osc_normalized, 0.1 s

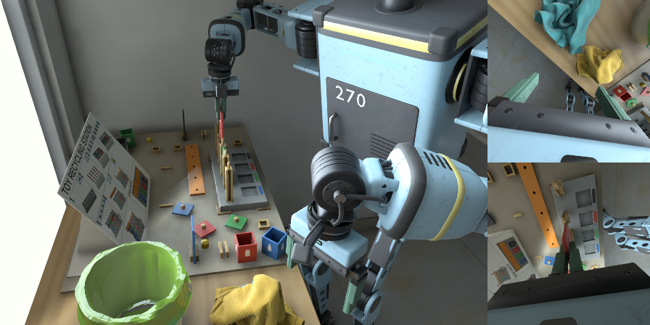R 238 -427 245, 0 0 -100, -86 51 0, 5. L 535 227 269, 0 0 -100, 0 -100 0, 110. Base. Camera 908 465 771, -55 -64 -54, -76 65 1

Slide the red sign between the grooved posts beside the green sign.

[0.000, 0.000, -0.023, 0.000, 0.000, 0.000, 1.00, 0.000, 0.000, 0.000, 0.000, 0.000, 0.000, -1.00, 0.000, 0.000, 0.000]
